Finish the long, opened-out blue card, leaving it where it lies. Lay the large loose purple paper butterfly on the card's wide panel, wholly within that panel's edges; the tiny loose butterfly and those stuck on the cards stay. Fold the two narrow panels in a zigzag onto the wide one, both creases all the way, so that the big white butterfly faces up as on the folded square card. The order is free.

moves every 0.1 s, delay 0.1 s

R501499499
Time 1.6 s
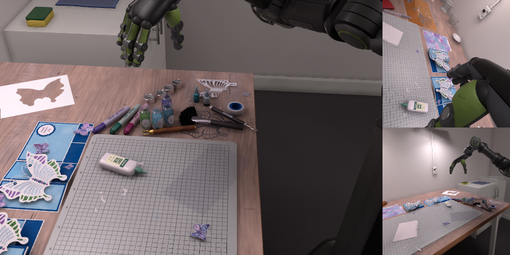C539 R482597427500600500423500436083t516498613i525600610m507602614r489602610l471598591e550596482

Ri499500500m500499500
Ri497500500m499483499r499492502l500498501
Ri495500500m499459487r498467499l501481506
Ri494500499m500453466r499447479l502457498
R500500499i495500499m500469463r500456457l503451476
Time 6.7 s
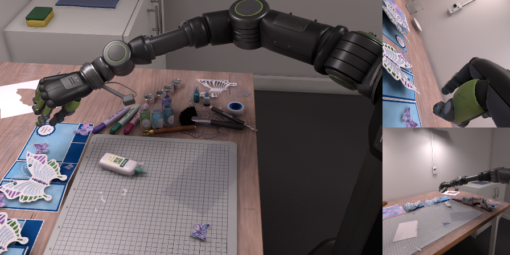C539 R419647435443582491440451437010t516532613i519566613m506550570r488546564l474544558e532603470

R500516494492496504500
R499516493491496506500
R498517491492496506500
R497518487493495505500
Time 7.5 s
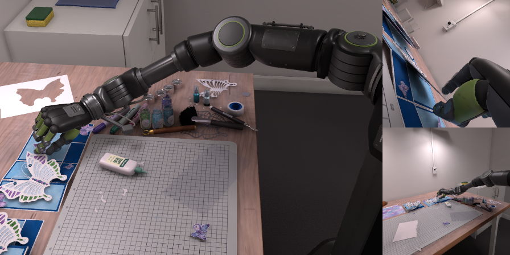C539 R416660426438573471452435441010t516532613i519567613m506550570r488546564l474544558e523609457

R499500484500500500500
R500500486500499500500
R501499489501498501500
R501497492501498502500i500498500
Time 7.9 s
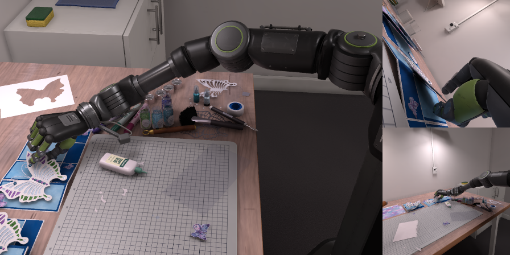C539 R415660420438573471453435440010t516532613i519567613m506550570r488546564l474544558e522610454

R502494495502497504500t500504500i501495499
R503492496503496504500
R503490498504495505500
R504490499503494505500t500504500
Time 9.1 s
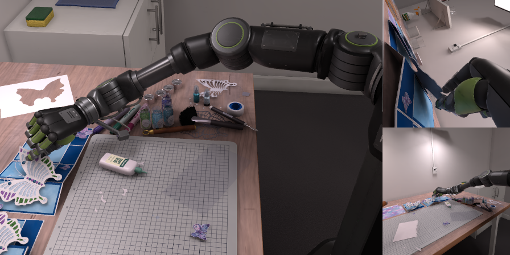C539 R417654417430565469471435429001t516542614i519568613m506550570r488546564l474544558e523608457

R501495498t500504499i500496500
R501495497t500504499i500495500m500500498r500500498l500500499
R501496498l500500498
Rt500503499i500497500m500500497r500500498
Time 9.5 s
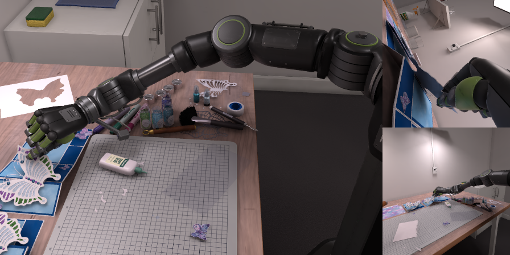C539 R417652416430564469471435430000t517546613i519564613m506550569r488546563l474544557e523607457

Rt500504499i500497500r500500498l500500498
hold
Rr500501499
hold
hold
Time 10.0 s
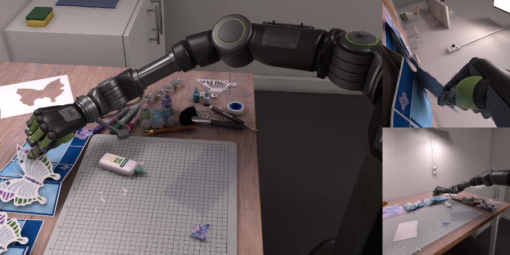C539 R417652416430564469471435430000t516547612i519562612m506550567r488547560l474544555e523607457

R502498499
hold
hold
hold
R501494500503498500500
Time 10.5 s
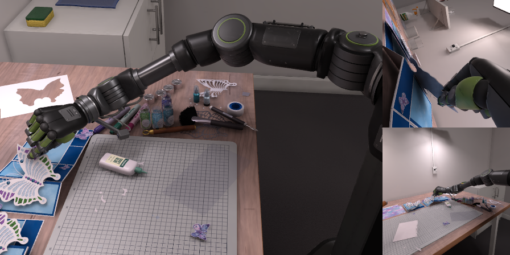C539 R417652416430564469471435430000t516547612i519562612m506550567r488547560l474544555e524607458

R501490500507497499500
R502485500512496499500
R502483499515495499500
R501482499517494499500
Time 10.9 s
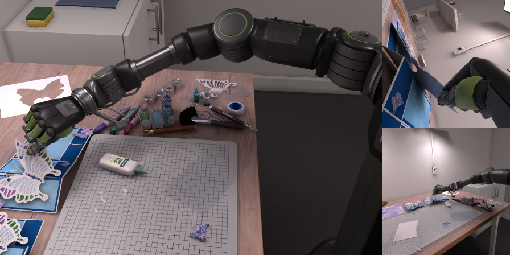C539 R417647416432569475475447419000t516547612i519562612m506550567r488547560l474544555e524603458

R501483498517494499500
R501485499517495499500
R502486499517495499500e499487494
R502487499517495500500
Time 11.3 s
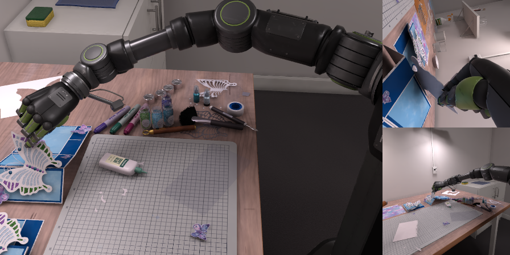C539 R417641416435575487481468407000t516547612i519562612m506550567r488547560l474544555e523596456

R502489499516495500500
R501491499512497500500
R501493498508498500500
R501496499504499500500
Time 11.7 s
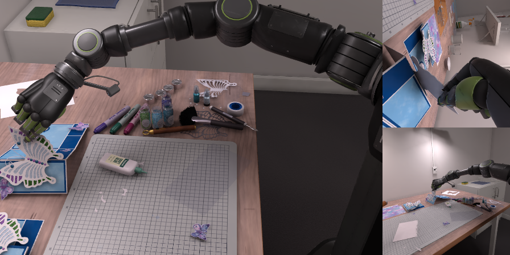C539 R417638416435576498486485402000t516547612i519562612m506550567r488547560l474544555e523592453

Rt501503499i500499500
Rt500501500
Rt500499500i500501500
Rt500498500i500501500
Rt500498500i500502500
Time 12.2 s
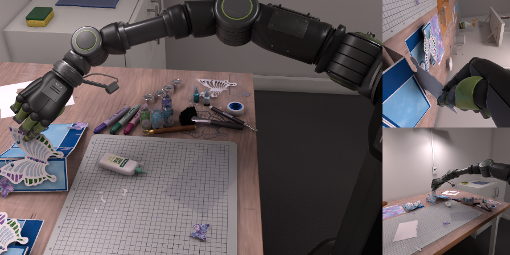C539 R417637416435576498486486402000t516546613i519562612m506550567r488547560l474544555e522592453

Rt500497500i500504501
Rt500492500i499508501m500500501
Rt500485500i498513501m500500502r500500502l500500502
Rt500486501i499508501m500500503
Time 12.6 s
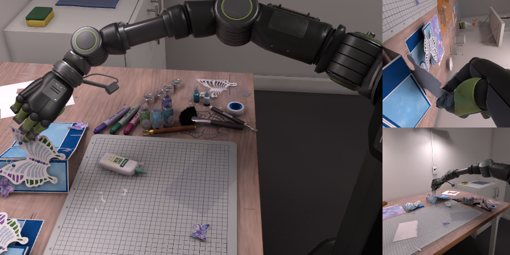C539 R417638416435576498486486402004t517539613i519568613m506550568r488547561l474544555e522592453

Ri499504500r500499503l500500502
hold
Rl500500501
R503498499
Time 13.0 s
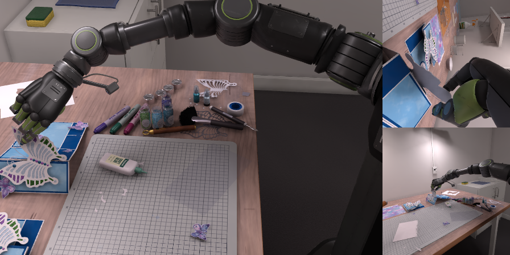C539 R417638416435576498486486402015t516529613i518571613m506550570r488546563l474544557e522592453

R507495499t500499500
R513492499
R522492499
R529495499
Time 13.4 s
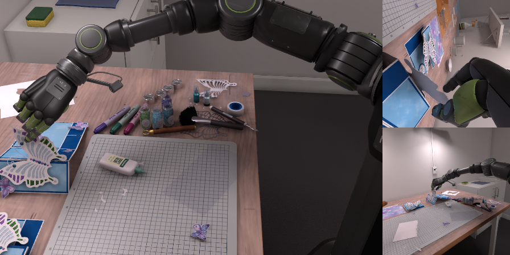C539 R422635416435576498486486402016t516529613i518572613m506550570r488546564l474544558e526589459

R527498498e518503528
R520499497
R511500497
hold
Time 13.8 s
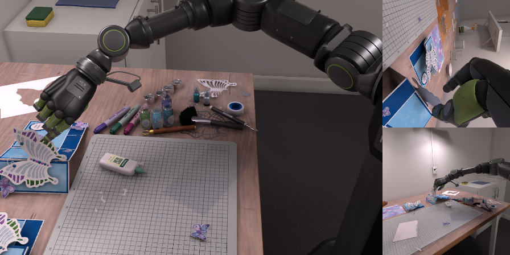C539 R430636415435576498486486402016t516528613i518572613m506550570r488546564l474544558e532590467

hold
hold
Rt500499500i500502500m500500501
Rt500493501i501509500m500499510r500499504l500500501
Rt500482501i502518499m499507528r500500524l501498511
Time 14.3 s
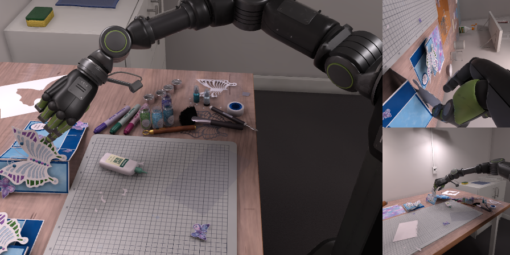C539 R430636415435576498486486402019t516527614i518574613m506549573r488545565l474544558e532590467

Rt500475500i505522498m498530540r499518543l499510531
Rt500476499i506520497m500546532r499544542l496535536
Rm501544515r500555521l495551522
Rm502524502r502537504
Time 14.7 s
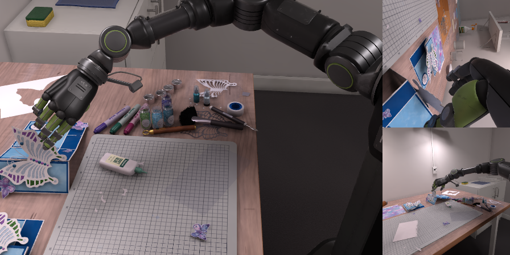C539 R430636415435576498486486402077t516501614i524598611m505590615r487583613l471573597e532590467

Rm501512499r502519497l500521496
Rl501509496
R501502499501499501500l501506497
R501508499503499502500
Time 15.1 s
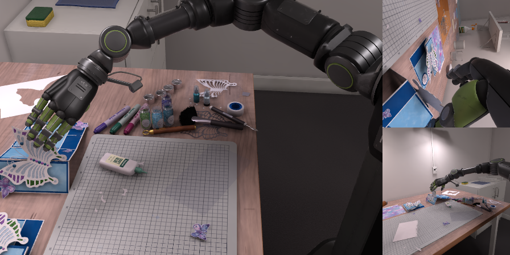C539 R430636415435576498487486402083t516498613i525599610m506602614r489601610l471595592e532590467

R501517499504498502500
R501524499506498502500
R500529499505498501500
R500530498503498499500
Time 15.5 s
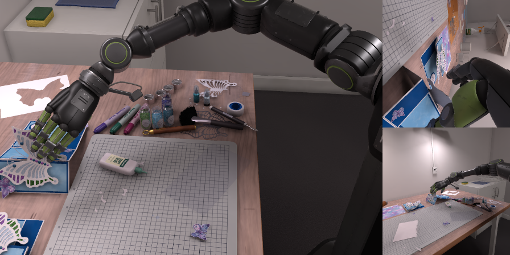C539 R430645415433574502490493401083t516498613i525599610m506602614r489602610l471597591e530592466

R500530499
R501529500499500499500
R501526501
R501522501498500500500
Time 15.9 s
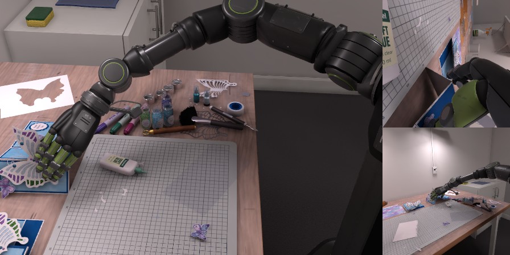C539 R429658415434576501490493401083t516498613i525599610m506602614r489602610l471597591e528597464

R501515500
R501510500
R501504500t500506500i500499500m500494500r500495501l501496502
Rt500512500m500488500r500489501l501492504
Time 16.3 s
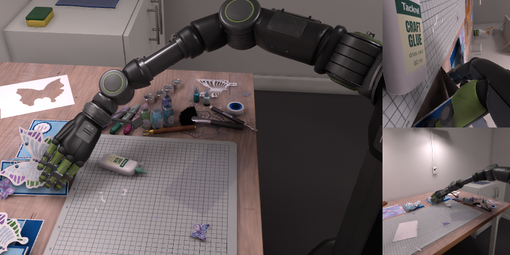C539 R429663415434575500490492401083t516498613i525599610m506601614r489600611l471596592e527599463

R502498501t501500500m500487500r500489501l501491504
R502497503t501501500i500498500m500500501r500496500l500498501
R501497504t501506501i500497501m500502501
R501496504
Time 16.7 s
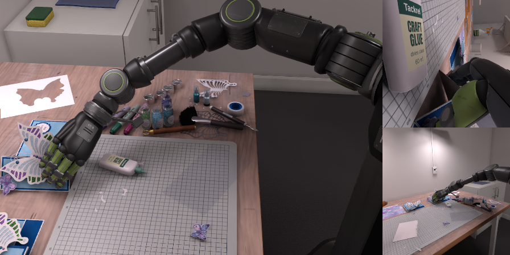C539 R429662416434575500490492401075t516503614i524593612m506595615r489591611l472590595e527599464

R501495504t500509501i500497501m500497500r500498500l500499500
R502495505t500506500r500498500
R501497506
R501497505t500504500i500498501m500498500r500499500l500499501
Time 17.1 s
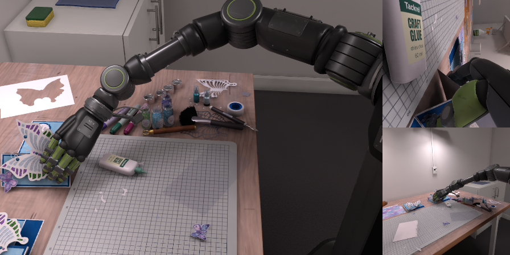C539 R429661418434575500490492401065t516511614i524591612m506593615r489590611l472589595e528599465

R501497505t500506500i500496501m500497500r500498500l500498501
R502496504t500507499i500495501m500496500r500497500l500497501
R501496505t501509499i500495501m500496500r500496500l500497501
R501497505t501510499i500493501m500494500r500495500l500496501
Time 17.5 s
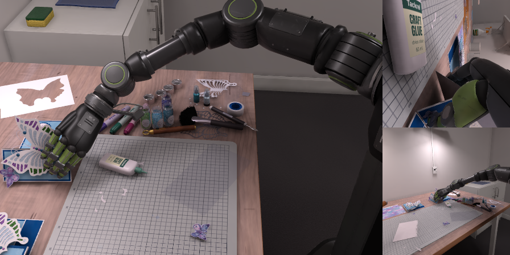C539 R430660420434575500491492401055t516517614i524587613m506589615r489587611l472586596e529600466

R501498504t501511498i500491501m500492499r500493500l500495502
R501498503t500511498i500489501m500491499r500493500l500494502
R502498502t500512497i500489500m500491499r500492500l501493502
Rt500511498i500491500m500492500r500493500l501493501
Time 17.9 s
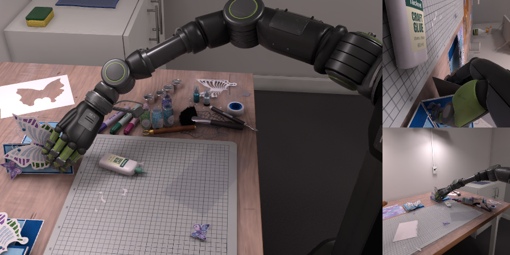C539 R429660422434575500490492401033t517528612i524575614m506579614r489578611l472579598e529600467

R501499500t501510497i500493499m500493499r500493500l500494501
R501499500t500503500i500497500m500495500r500494500l500495501
R501499500t500497501r500494500l500495501
Rt500495502i500501500
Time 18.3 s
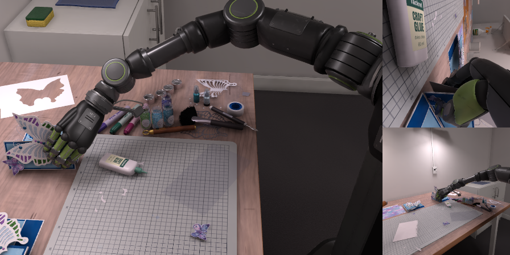C539 R430660422434575500490492401021t517534611i525570614m506572614r489571612l472572599e529600467

Ri500503500m500501500r500504500l500504499
Rt500498501
Rt499495501i500506500m500502500
R501500500t499495501l500501500
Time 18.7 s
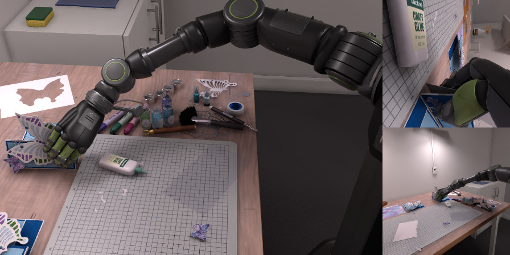C539 R429660422434575500490492401025t517530612i524569614m506573614r489574612l472575598e529600467

Rr500501500
Ri501505500
R501499499
hold
hold
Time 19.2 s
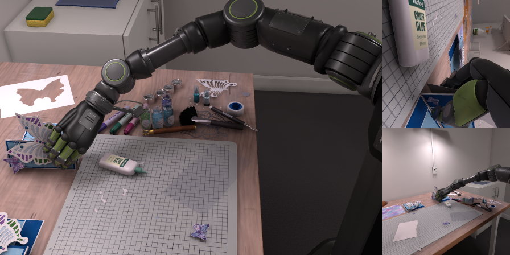C539 R429660422434575500490492401030t516526613i525571614m506574614r489575612l472575599e529600466

hold
Rt500494500i500509500m500506500r500506500l500505499
Rt500489500i500515499m500512500r500511500l500510498
Rt500488500i500515499m500512500r500511500l500510498
Ri500510499l500507498
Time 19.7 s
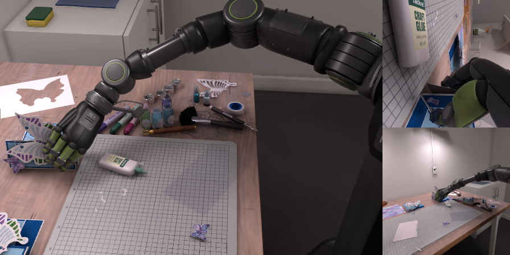C539 R429660422434575500490492401049t516517613i525581614m506584614r489584612l472584597e529600466

Rl500504499
hold
hold
hold
hold
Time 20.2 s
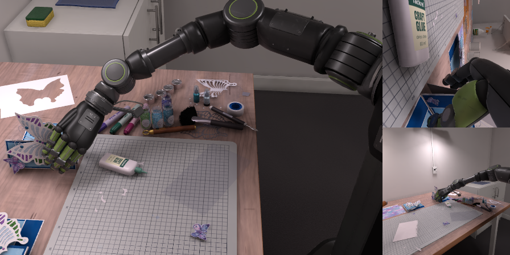C539 R429660422434575500490492401056t516513613i525583614m506587614r489587612l472587596e529600466

hold
R506496500
R514492500
R520489498
R520487496
R518486498500500499500
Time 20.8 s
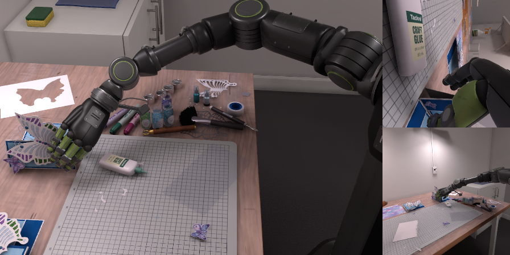C539 R435657422434575499491491401056t516513613i524583614m506587614r489587612l472587596e536610474

R517485500500501499500
R520480499500504495500
R523474497499508491500
R520475496499509490500
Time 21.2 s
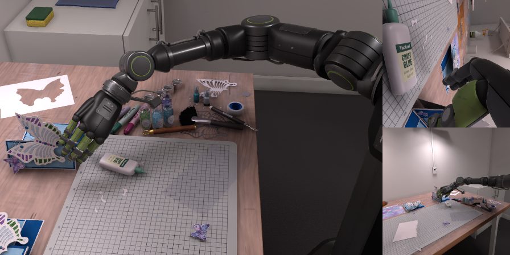C539 R442650421438578501486491401056t516513613i524583614m506587614r489587612l472587596e542615478

R513482497499508491500
R506491498
hold
hold
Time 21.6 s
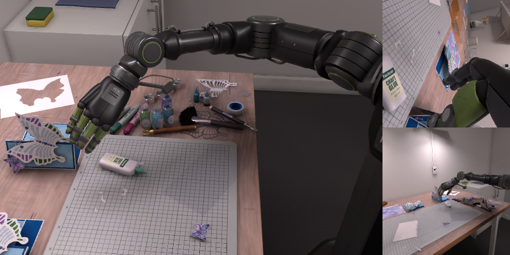C539 R447644421446584506477492403056t516513613i524583614m506587614r489587612l472587596e543615478

R501499499
hold
Ri500504499
Rt500497501i498508499m500490498r500496500l500499500
Rt500492501i496512498m499474487r498478493l500487502
Rt500488500i495515496m500466470r498464477l502466495
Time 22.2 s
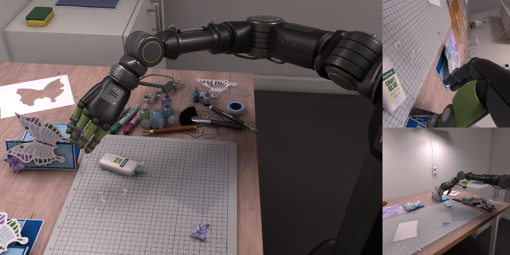C539 R447644421446584505477492403056t516510614i523589613m506575610r488579611l472583597e543615478

Rt500488499i495511496m500474464r499466457l503458476
Rr502482461l502472462
Ri498503499m501498486r501495479l501491469
Rm500500494r500499494
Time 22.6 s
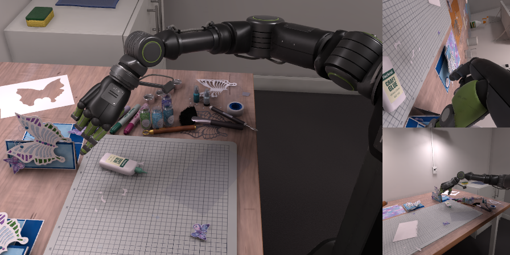C539 R447644421446584505477492403060t516498613i518600609m506550575r488546567l474543563e543615478

Rm500500496r500501496l500501496
Rm500500498r500501497l501500498
R503499497500500499500t500507500i499495501
R508499493499500498500t500511498i499492502l500500499
R516499487499500497500t501513492i499491497
